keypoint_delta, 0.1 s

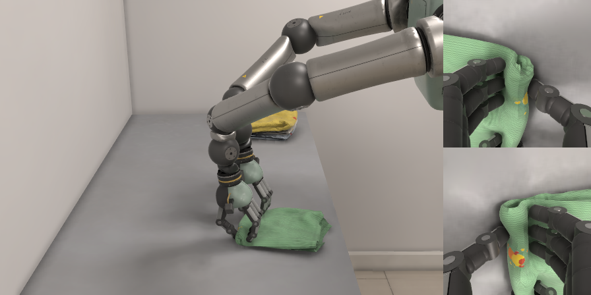R 65 741 1562, 15 98 -11, 94 -18 -29, 20, tips 0 -18 142, 23 21 145, 0 20 145, -23 20 145. L 31 741 1433, 17 98 3, -96 16 21, 22, tips 0 18 142, 23 -21 146, 0 -21 146, -23 -21 145. Base. Camera 763, -1 33 94, 100 3 0

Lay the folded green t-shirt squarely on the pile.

R501501500514498495486504503t500509497i500494499m500494499r500494499 L501502500514498497483503504t500492497i500507499m500507498r500506499 B500500500
